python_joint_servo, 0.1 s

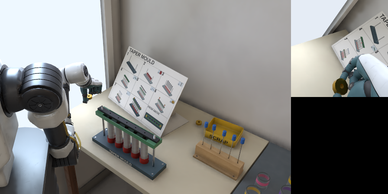R joints 14 1 107 -15 -86 23, 488 -280 954, 1 0 -100, 89 -45 1, 14, tips 17 26 106, 17 66 108, 6 45 63, -10 43 56, -22 42 52. Torso joints 431. Base. Camera -649 -319 1729, 81 -15 -56, -17 -98 1
arm.servo_j([0.237, 0.014, 1.863, -0.260, -1.499, 0.406])
arm.gripper.move(0.014)
arm.move_thumb(0.017, 0.026, 0.106)
arm.move_index(0.017, 0.066, 0.108)
arm.move_middle(0.006, 0.045, 0.063)
arm.move_ring(-0.010, 0.043, 0.056)
arm.move_little(-0.022, 0.042, 0.052)
torso.move(0.431)
base.move(0.000, 0.000, 0.000)

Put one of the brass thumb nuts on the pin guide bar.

arm.servo_j([0.210, 0.096, 2.000, -0.243, -1.652, 0.492])
arm.gripper.move(0.000)
arm.move_thumb(0.017, 0.031, 0.105)
arm.move_index(0.018, 0.060, 0.105)
